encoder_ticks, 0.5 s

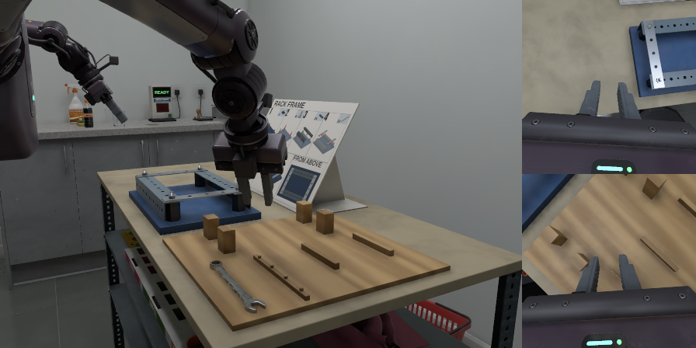R joints 139 72 -147 120 -48 9 -92, 470 -254 118, 30 35 -89, 74 -67 -1, 28. L joints 56 134 -57 136 -41 17 -78, 361 426 216, 56 -11 -82, -20 -98 0, 24. Torso joints 721. Base. Camera 149 -899 309, 44 87 -20, 89 -45 -1
3631,2871,380,3418,1504,2154,1003,28,2691,3574,1405,3596,1576,2246,1161,24,721,0,0,2048

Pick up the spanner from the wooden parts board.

3460,3040,492,3304,1353,2364,336,28,2689,3571,1407,3595,1575,2245,1162,24,722,0,0,2048
